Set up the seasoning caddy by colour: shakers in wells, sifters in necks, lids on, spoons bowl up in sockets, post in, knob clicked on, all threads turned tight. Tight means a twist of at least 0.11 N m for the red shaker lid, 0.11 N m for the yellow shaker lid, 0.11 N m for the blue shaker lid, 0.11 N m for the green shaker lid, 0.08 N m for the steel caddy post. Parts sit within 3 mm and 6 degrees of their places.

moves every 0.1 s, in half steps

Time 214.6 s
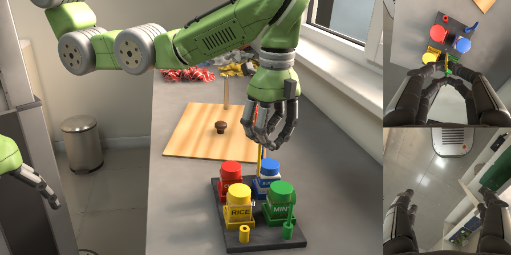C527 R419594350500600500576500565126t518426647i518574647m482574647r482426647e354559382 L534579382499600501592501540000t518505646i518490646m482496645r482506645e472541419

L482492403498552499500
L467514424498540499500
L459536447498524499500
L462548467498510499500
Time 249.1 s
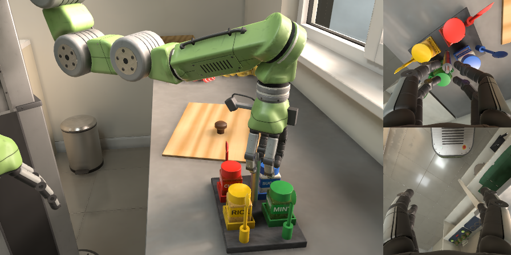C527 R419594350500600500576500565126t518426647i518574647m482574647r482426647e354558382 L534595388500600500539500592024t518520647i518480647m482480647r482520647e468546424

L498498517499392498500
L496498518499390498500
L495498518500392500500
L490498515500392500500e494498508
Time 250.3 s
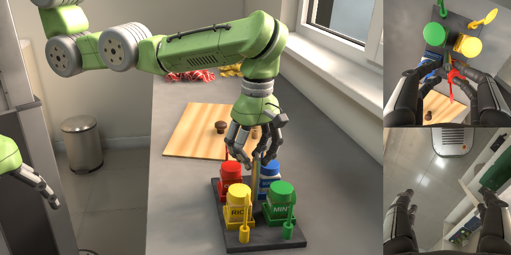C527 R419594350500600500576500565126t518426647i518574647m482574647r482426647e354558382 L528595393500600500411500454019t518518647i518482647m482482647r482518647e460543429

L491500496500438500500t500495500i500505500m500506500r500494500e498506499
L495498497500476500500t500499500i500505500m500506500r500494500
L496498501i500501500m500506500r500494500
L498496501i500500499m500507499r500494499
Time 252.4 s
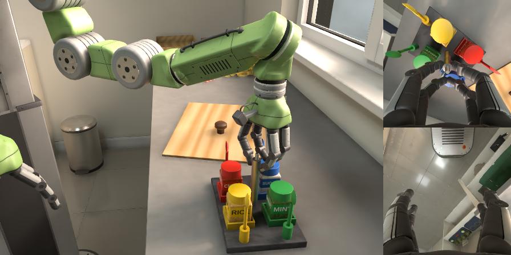C527 R419594350500600500576500565126t518426647i518574647m482574647r482426647e354559382 L534595392499600500447500585012t518514647i518486647m482495646r482506645e467552426

L503498487499604498500
L500498485499602498500
L498498486500602500500
L496498485500604500500
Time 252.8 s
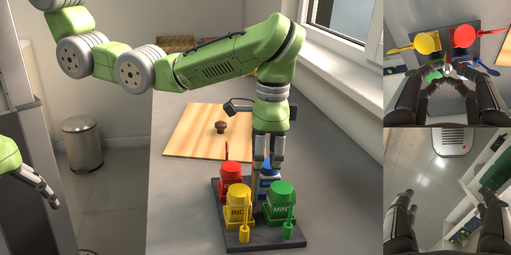C527 R419594350500600500576500565126t518426647i518574647m482574647r482426647e354559382 L535595388500600500521500598012t518514647i518486647m482495646r482506645e469554424

L492498486500604500500e500500492
L489498489500604500500e496494495
L487498491500602500500e493498496
L485498492500602500500e493502496
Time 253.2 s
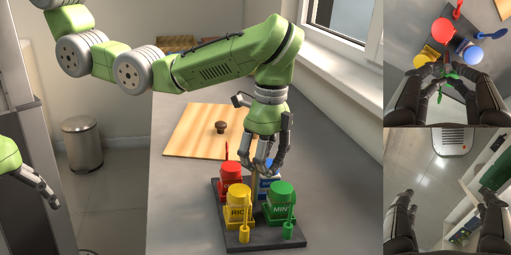C527 R419594350500600500576500565126t518426647i518574647m482574647r482426647e354559382 L533595386500600500583500556012t518514647i518486647m482495646r482506645e469554423

L482498495500604500500e491504498
L482498496500604500500e490502501
Re502502499 L482498501500604500500e486498504
L483498505500604500500
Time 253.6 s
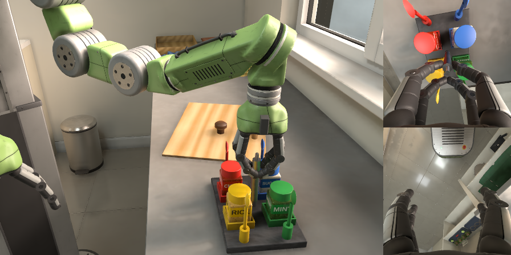C527 R419594350500600500576500565126t518426647i518574647m482574647r482426647e354559382 L529595385500600500598500481012t518514647i518486647m482495646r482506645e466554423

L483498507500604500500
L484498509500602500500
L488498509500588500500
L490498509500570500500t500488495i500517493m500514493r500486493
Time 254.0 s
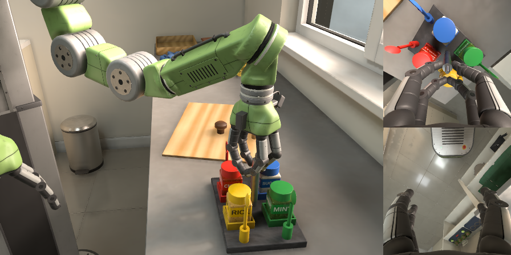C527 R419594350500600500576500565126t518426647i518574647m482574647r482426647e354559382 L527595386500600500563500423012t518514647i518486647m482495646r482506645e464558424

L493496506500540500500t500496499i500506498m500505498r500495498
Lt500501500i500499500m500499500r500501500
Lt500501500i500499500m500499500r500501500
L498500501500492500500t500502500i500498500m500498500r500502500
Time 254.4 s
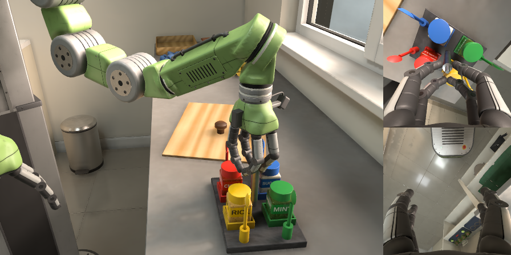C527 R419594350500600500576500565126t518426647i518574647m482574647r482426647e354559382 L526595387500600500555500416016t518516647i518484647m482493646r482508646e464559424

L503500497500454500500t500502500i500498500m500498500r500502500
L508498492500414500500t500505500i500495500m500493500r500507500
L510498491500394500500t500506499m500488500r500511500
L512498492500390500500t500503499
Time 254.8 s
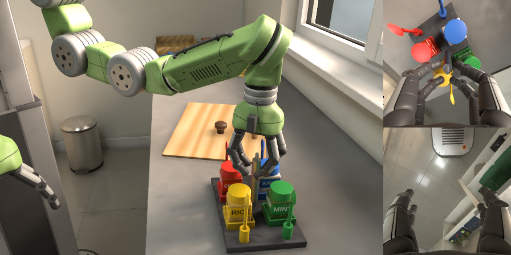C527 R419594350500600500576500565126t518426647i518574647m482574647r482426647e354559382 L529596385499600500593501464026t518522647i518480647m482485646r482515646e465555424

L514498496499392498500t500499500r500507501
L515498500499392498500t500498500
L514498505500392500500
L512496507500392500500m500499500
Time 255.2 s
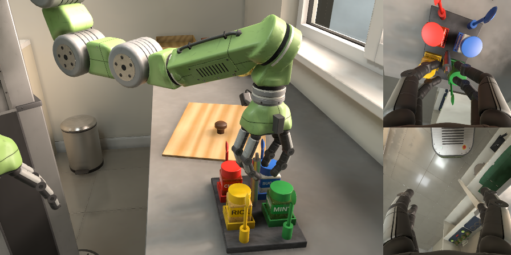C527 R419594350500600500576500565126t518426647i518574647m482574647r482426647e354559382 L532596385499600500590500543025t518520647i518479647m482480646r482520647e467550423

L511496509499390498500
L508498512499390498500
L504498515500392500500
L504498515500392500500
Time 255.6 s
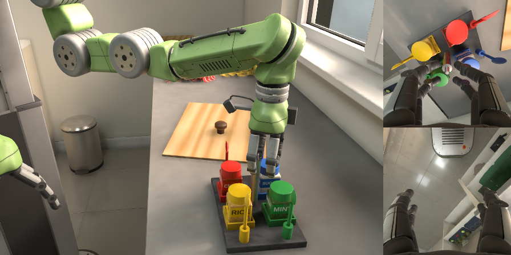C527 R419594350500600500576500565126t518426647i518574647m482574647r482426647e354559382 L534595388500600500529500596025t518520647i518479647m482480646r482520647e467545425

L500498516500392500500
L496498518500392500500e496490509
Re502502499 L494498516500392500500e494500508
Re502504499 L490498515500392500500e492502508
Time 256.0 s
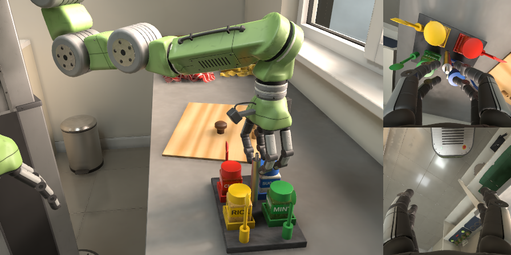C527 R419594350500600500576500565126t518426647i518574647m482574647r482426647e354559382 L534596392500600500451500587025t518520647i518479647m482480646r482520647e466543427

Re502504499 L487498514500392500500e489502507
L485498512500392500500
L484498509500392500500e487504506
L483498505502390499500e488506503
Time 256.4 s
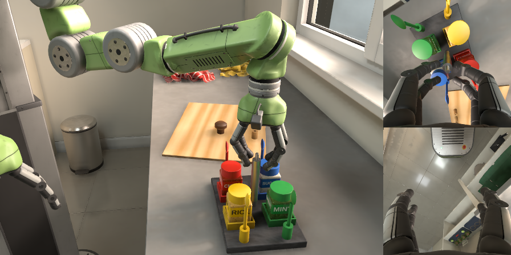C527 R419594350500600500576500565126t518426647i518574647m482574647r482426647e355559382 L531596394500600500403500524025t518520647i518479647m482480646r482520647e463543429

L480498501500390500500e488508501
L481496499500390500500t500497500i500504499m500502500r500497500e488502501
L481500497500392500500t500495500i500506499m500504500r500495500e490502501
L484498494500400500500i500506500r500495500e491500498
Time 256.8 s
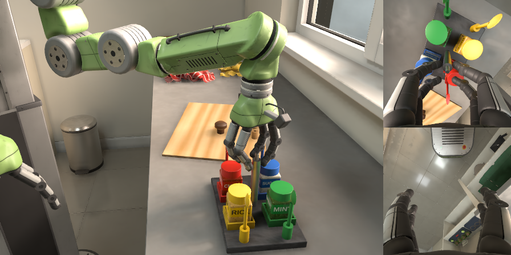C527 R419594350500600500576500565126t518426647i518574647m482574647r482426647e355559382 L528595393500600500416500447018t518517647i518483646m482482646r482517647e460544429

L488498495500436500500t500495500i500505500m500504500r500495500
L495498497500476500500t501500500i500505500m500504500r500495500
L498498501i500500499m500504501r500495500
Lm500504501r500495500
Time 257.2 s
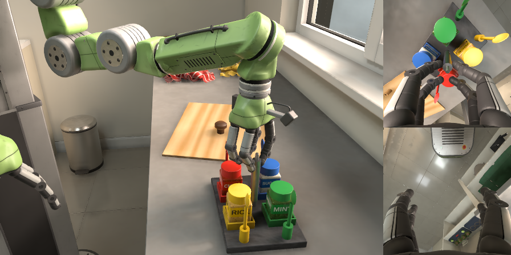C527 R419594350500600500576500565126t518426647i518574647m482574647r482426647e355559382 L527595393500600500428500431016t519517647i518484647m482486647r482511647e460543429

Lm500505500r500495500e504508499
Lt499499500m500506500r500495500
Lm500506500r500495500
L498498501i500499501m500506500
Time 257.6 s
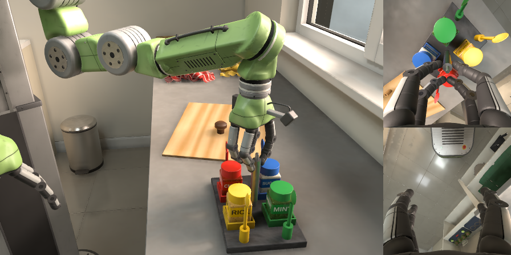C527 R419594350500600500576500565126t518426647i518574647m482574647r482426647e355559382 L527595393500600500427500431017t518516647i518484646m482492647r482506647e460544429

Lt500496498i500505498m500505497r500495497
Lt500490496i500513495m500512493r500487493
L499498502500508500500t500485493i500520491m500519488r500480488
L504498505500544500500i500520491m500519489r500480489
L508498508500582500500t500486494m500519490
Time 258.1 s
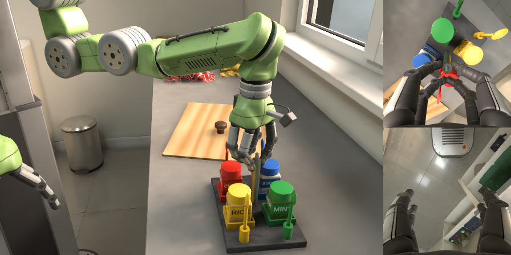C527 R419594350500600500576500565126t518426647i518574647m482574647r482426647e355559382 L528596393500600500418500442012t518514646i518486645m482494645r482505646e460545429

L512498507500598500500i500519492
L514498505500602500500
L513498501500602500500
L512498499500604500500
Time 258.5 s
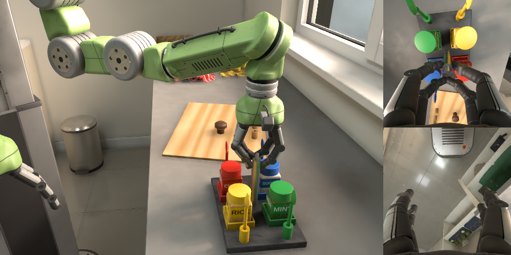C527 R419594350500600500576500565126t518426647i518574647m482574647r482426647e355559382 L531596394500600500401500513012t518514646i518486645m482494645r482505646e463548428

L513498494498604501500
L511498493498604501500
L508498490499604498500
L507498488499604498500
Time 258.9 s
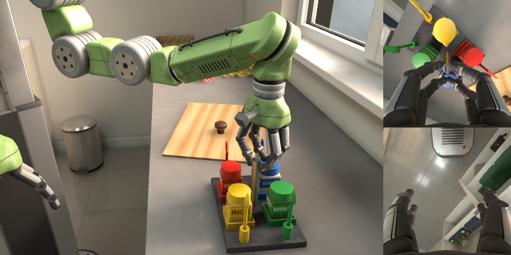C527 R419594350500600500576500565126t518426647i518574647m482574647r482426647e355559382 L534596392500600500439500579012t518514646i518486646m482494645r482505646e467550427

L505498486500602500500
L500498485500602500500
L498498486500604500500
L496498485500604500500
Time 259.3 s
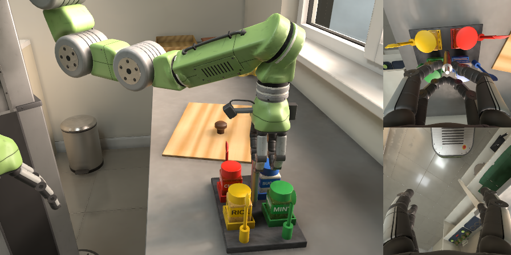C527 R419594350500600500576500565126t518426647i518574647m482574647r482426647e354559382 L535596389500600500511500599012t518514646i518486646m482494645r482505646e469552424

L492498486500604500500
L489498489500604500500
L487498489500604500500e496508495
L485498492498602501500e493502498
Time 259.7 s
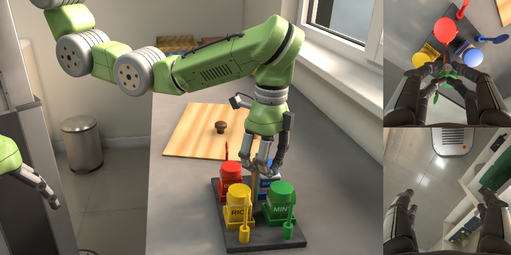C527 R419594350500600500576500565126t518426647i518574647m482574647r482426647e354559382 L533596386500600501578500563012t518514646i518486646m482494645r482505646e469555423

L484498494498602501500e490498501
L482498496500604500500
L482498501500604500500
L482498503500602500500
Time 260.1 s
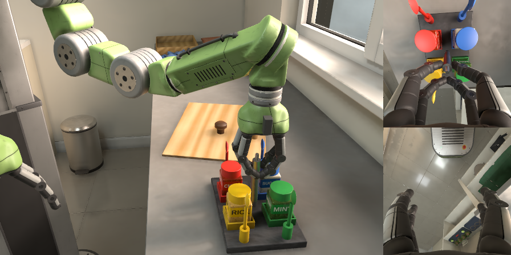C527 R419594350500600500576500565126t518426647i518574647m482574647r482426647e354559382 L530596385500600500600500490012t518514646i518486646m482494645r482505646e467556423

L483498507500602500500
L484498509500600500500
L486498510500588500500
L490498509500570500500t500490496i500515494m500514493r500485493
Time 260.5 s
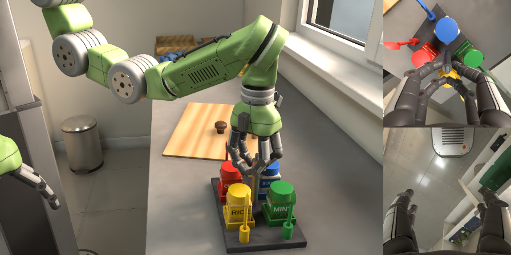C527 R419594350500600500576500565126t518426647i518574647m482574647r482426647e354559382 L527596386500600500568500427012t518514646i518486646m482494645r482505646e465560424

L493496506500540500500t500496499i500505498m500505498r500495498
L495496504500514500500t500501500i500499500m500499500r500501500
Lt500501500i500499500m500499500r500501500
L498500501500492500500t500501500i500498500m500499500r500502500
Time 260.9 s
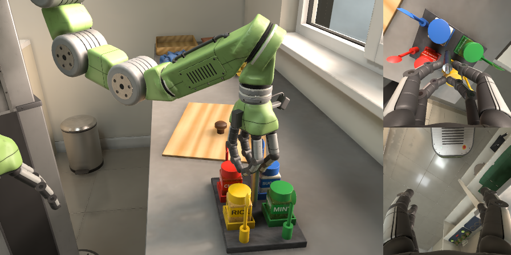C527 R419594350500600500576500565126t518426647i518574647m482574647r482426647e354559382 L526596387500600500554500416016t518516647i518484646m482492646r482506646e464560424

L503500495500454500500t500502500i500498500m500498500r500502500
L508498492500414500500t500505500i500494500m500493500r500507500
L510498491500396500500t500506499i500495500m500489500r500512500
L512498492500392500500t500503499i500497500r500511500
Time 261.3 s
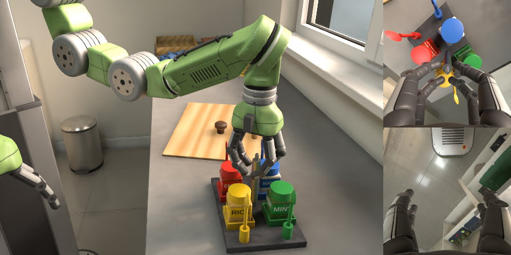C527 R419594350500600500576500565126t518426647i518574647m482574647r482426647e354559382 L528596386499600500589501455025t518521646i518480646m482486646r482512646e466557423

L514496496499390498500t500499500i500500501m500493500
L515496500499390498500t500498501
L514498505500392500500t500499501
L512498507500392500500
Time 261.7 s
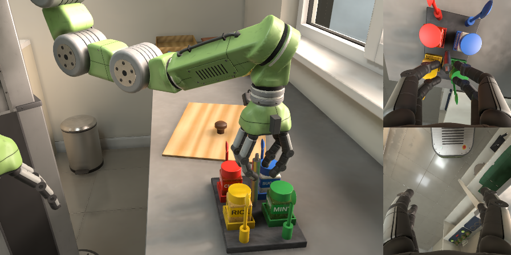C527 R419594350500600500576500565126t518426647i518574647m482574647r482426647e354559382 L532596385500600500594500534025t518520647i518479647m482480646r482520646e467552423

L511498511500390500500
L508498514500390500500
L506498515502392499500
L502498516502392499500m500500501
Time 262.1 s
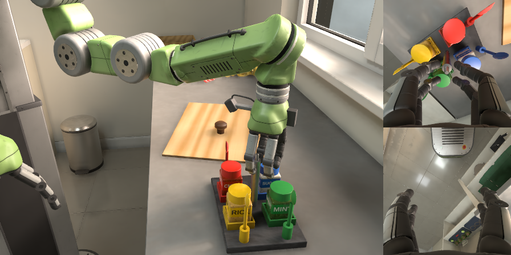C527 R419594350500600500576500565126t518426647i518574647m482574647r482426647e354559382 L534596388499600500539500592025t518520647i518480647m482480646r482520646e468547424

L500496516499392498500
L496498518499392498500
L492498517500392500500
L490498515500392500500
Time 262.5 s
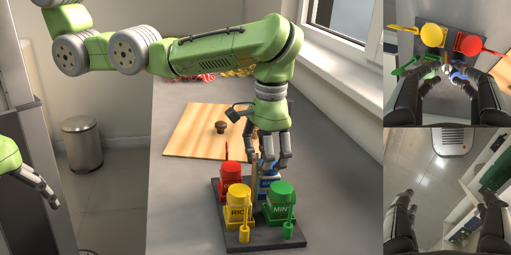C527 R419594350500600500576500565126t518426647i518574647m482574647r482426647e354559382 L534596391500600500460500592025t518520647i518480647m482479647r482520646e466543427

L487498514500390500500e489500507
L484498511500392500500e489512507
L484498509500392500500e489506505
L483498505500390500500e487502506
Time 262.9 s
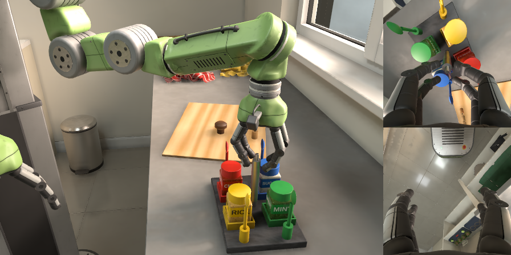C527 R419594350500600500576500565126t518426647i518574647m482574647r482426647e355559382 L532596394500600500406500534025t518520647i518480647m482479647r482520646e463543429

Re502502499 L480498501500390500500e486498504
L481498499500392500500t500497500i500504500m500504500r500498501e488504501
L482498496500392500500t500495500i500506500m500506500r500496501e492502500
L484500494500398500500t500495500m500506500r500495500e493504498
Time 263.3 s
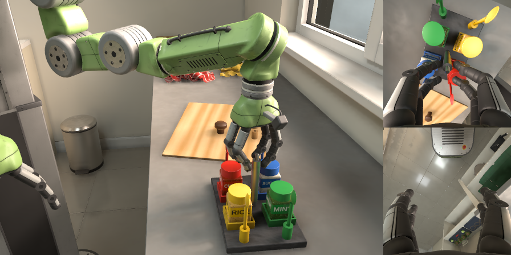C527 R419594350500600500576500565126t518426647i518574647m482574647r482426647e355559382 L528596393500600500411500455019t518518647i518482647m482482647r482518647e460544429

L490496494500436500500t500495500i500506500m500506500r500494500
L494498500500476500500t500499500i500506500m500506500r500494500
L498498501500496500500i500501500m500506500r500495500
L498498501i500501499m500506500r500494500
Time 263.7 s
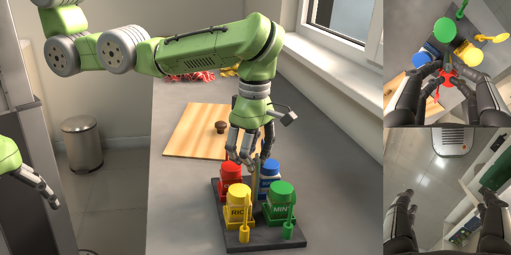C527 R419594350500600500576500565126t518426647i518574647m482574647r482426647e355559382 L527596393500600500428500431015t518516647i518485648m482489647r482512647e460544429

Lm500506499r500494499
Lr500494500
Lt500495498i500508497m500505497r500496498
Lt500489496i500516494m500512494r500489494
Lt500484493i500523489m500519489r500482489
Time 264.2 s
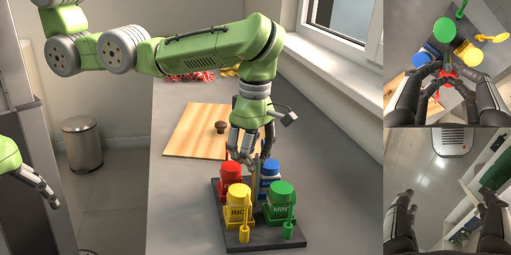C527 R419594350500600500576500565126t518426647i518574647m482574647r482426647e355559382 L527596393500600500427500431012t518515647i518486647m482495646r482506646e460544429

Lt500484493i500524489m500520489r500481489
L498498501500508500500i500523489
L503498503500542500500
L508498506500580500500
L512498507500598500500
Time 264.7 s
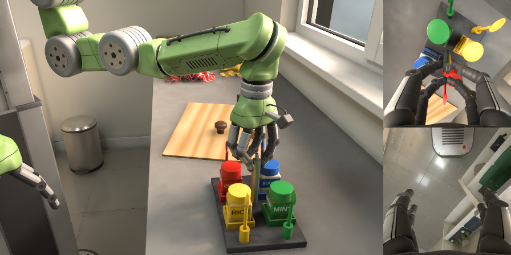C527 R419594350500600500576500565126t518426647i518574647m482574647r482426647e355559382 L528596393500600500410500457012t518514646i518486647m482495645r482506645e461545429

L512498505500602500500
L513498501500604500500e517520495
L512498499500604500500
L511498495500602500500
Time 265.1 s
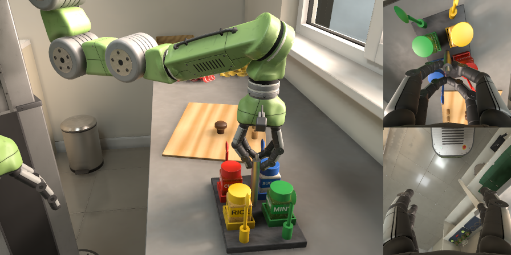C527 R419594350500600500576500565126t518426647i518574647m482574647r482426647e354560382 L532596394500600500405500532012t518514646i518486647m482495645r482506645e464549428

L511498493500602500500
L508498490498604501500
L505498488498604501500
L503498487499602498500
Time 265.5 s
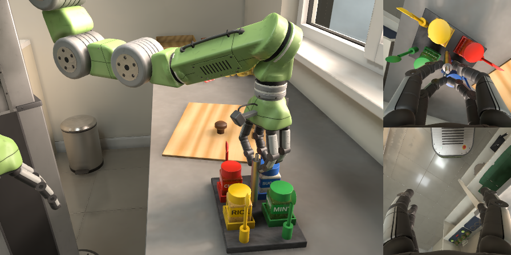C527 R419594350500600500576500565126t518426647i518574647m482574647r482426647e354559382 L534596391499600500454500589012t518514646i518486647m482495645r482506645e468551426

L500498485499602498500
L498498486500602500500
L494498487500602500500
L492498488500602500500
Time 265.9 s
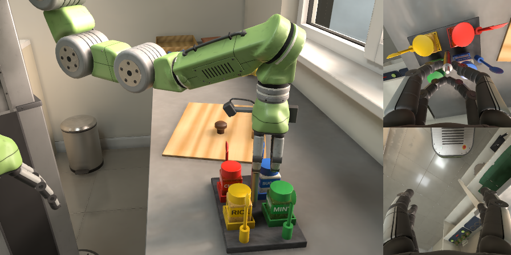C527 R419594350500600500576500565126t518426647i518574647m482574647r482426647e354559382 L535596388500600500528500596012t518514646i518486647m482495645r482506645e469553424

L489498489500602500500
L487498489500604500500e496506493
L485498492500604500500e493500496
L482498495500602500500e491500498
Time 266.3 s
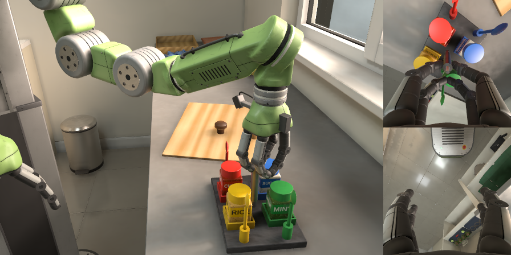C527 R419594350500600500576500565126t518426647i518574647m482574647r482426647e354559382 L532596385500600500587500549012t518514646i518486647m482495645r482506645e468555423

L483498498500602500500e492502500
Re502502499 L484498500500602500500e488498503
L482498503500602500500
L483498507500594500500
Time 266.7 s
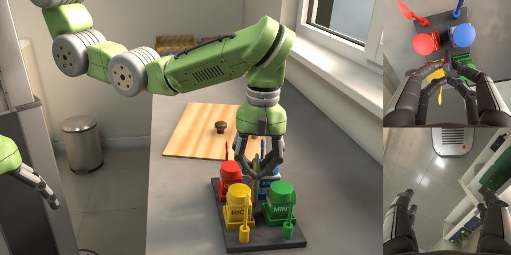C527 R419594350500600500576500565126t518426647i518574647m482574647r482426647e354559382 L529596385500600500597500476012t519514646i518486647m482495645r482506645e466555423

L488498508500584500500
L489498505500572500500
L488498503500562500500
L490498503498552501500
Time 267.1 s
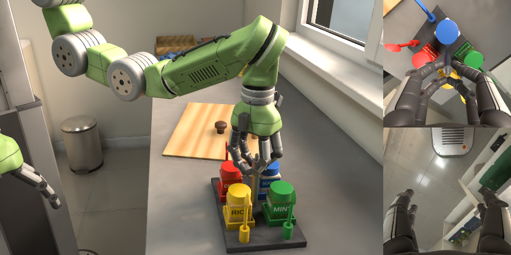C527 R419594350500600500576500565126t518426647i518574647m482574647r482426647e355559382 L527596387500600501570500428010t519514646i518488646m482495645r482506645e464558424

L490498501498542501500
L489498499500524500500i501520491
hold
hold
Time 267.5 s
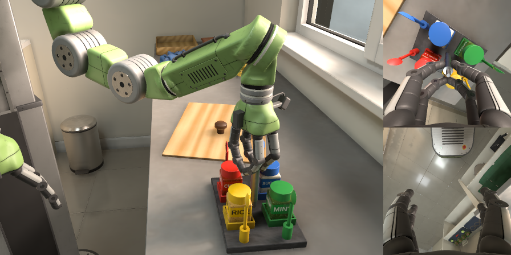C527 R419594350500600500576500565126t518426647i518574647m482574647r482426647e355559382 L527596388500600500554500416009t520513646i518489646m482495645r482506645e464560425

Lt499489496i501515494m500515493r500486493
L492496494t500496499i500505498m500505498r500495498
Lt500501500i500499500m500499500r500501500
L492496494t499500500i500501500m500500499r500499500
L493490496t499501500i500501500m500500499r500500499
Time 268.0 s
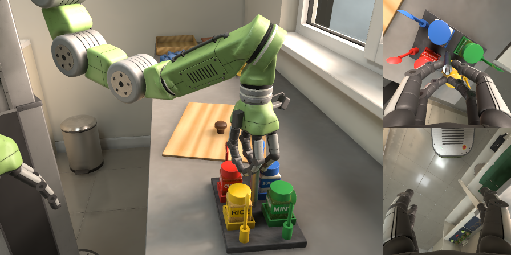C527 R419594350500600500576500565126t518426647i518574647m482574647r482426647e354559382 L527596387500600500554500416014t520515647i518485647m482493646r482507646e464559424

L493482498t500501499i500501499m500499499r500501499
L496468499t500504499i500498498m500496500r500504499
L498454501t499509500i500492499m500487501r500513501
L498450507t499508500i500491499m500487501r500513501
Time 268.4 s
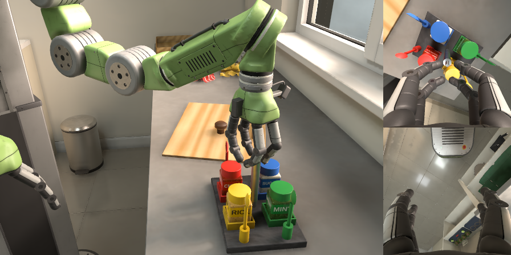C527 R419594350500600500576500565126t518426647i518574647m482574647r482426647e354559382 L526588387500600500554500416025t519522647i518481646m482486646r482514646e464555424

L496456518500496500500t499501500i500497500m500492501r500508501
L496470545500486500500t499503500i500495501m500491501r500508501
L493484574500474500500t500505500i500495500m500491500r500508500
L490492600501458502500t500505500m500492500
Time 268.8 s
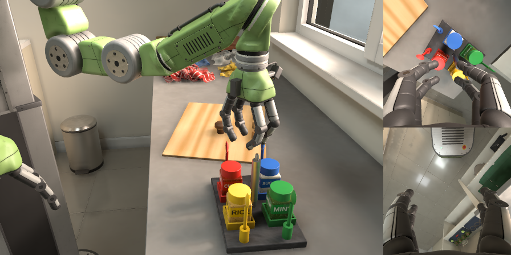C527 R419594350500600500576500565126t518426647i518574647m482574647r482426647e355559382 L526583399501600500565499424036t519527647i518474646m482475647r482525646e462549429

L489494619501446502500i500497500r500505500
L489498627500438500500
L490500629502434499500
L489502627502430501500
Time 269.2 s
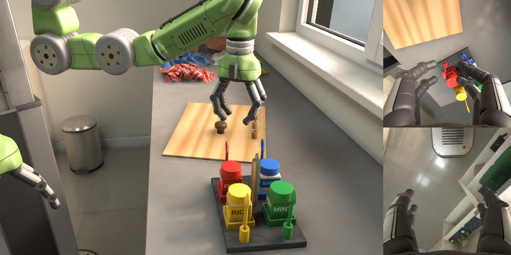C527 R419594350500600500576500565126t518426647i518574647m482574647r482426647e355559382 L524583426501600499593499462039t519528646i518473646m482472647r482528646e454548442

L488508625501428502500
L490518623501428502500
L490528623502428501500
L489538621502432499500
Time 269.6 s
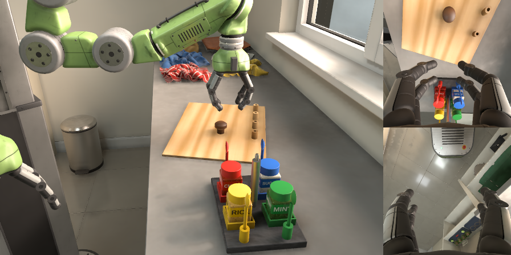C527 R419594350500600500576500565126t518426647i518574647m482574647r482426647e355559382 L522588453500600499599500515039t519528646i518472646m482472647r482528646e449549451

L488546617502438499500
L489552611502446499500
L490554602502456499500
L493552581502472499500
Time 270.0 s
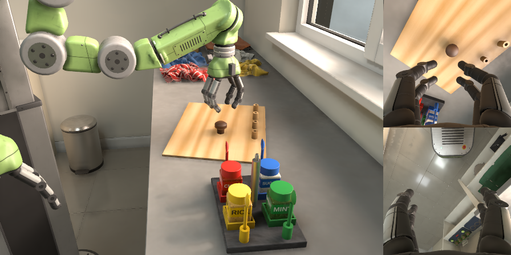C527 R419594350500600500576500565126t518426647i518574647m482574647r482426647e355559382 L520599476500600499586501550039t519528646i518472646m482472647r482528646e448556457

L495548557502488499500
L496538532
L495528512502500499500
L496512501
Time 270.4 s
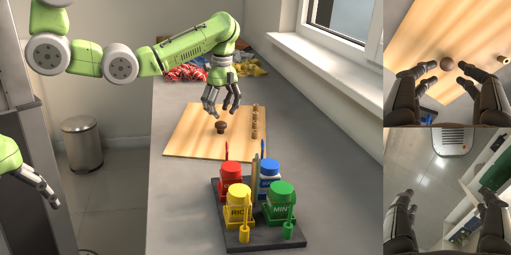C527 R419594350500600500576500565126t518426647i518574647m482574647r482426647e355559382 L519607482500600500585501553039t519528646i518472646m482472647r482528646e448561459

L498502499
hold
hold
L498516501
L498536501
